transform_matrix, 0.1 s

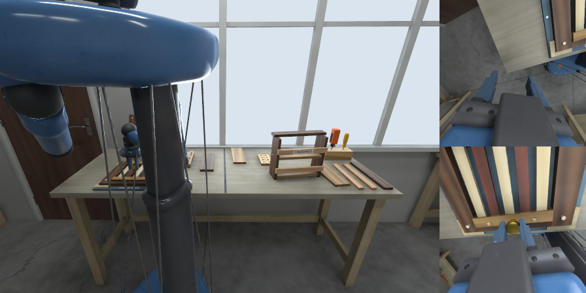R 350 -190 108, 10 -1 -99, -84 -54 -8, 29. L 647 7 246, 10 -4 -99, -100 -1 -10, 63. Base. Camera -585 420 648, 47 -79 -38, -86 -51 0
right matrix: 0.536 -0.838 0.102 0.350 -0.842 -0.540 -0.006 -0.190 0.060 -0.083 -0.995 0.108; gripper: 0.029
left matrix: 0.004 -0.995 0.099 0.647 -0.999 -0.008 -0.038 0.007 0.038 -0.099 -0.994 0.246; gripper: 0.063
base: 0.000 0.000 0.000

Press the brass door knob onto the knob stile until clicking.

right matrix: 0.538 -0.842 0.043 0.344 -0.843 -0.538 0.005 -0.155 0.019 -0.039 -0.999 0.089; gripper: 0.000
left matrix: 0.004 -0.995 0.099 0.646 -0.999 -0.008 -0.038 0.007 0.039 -0.099 -0.994 0.246
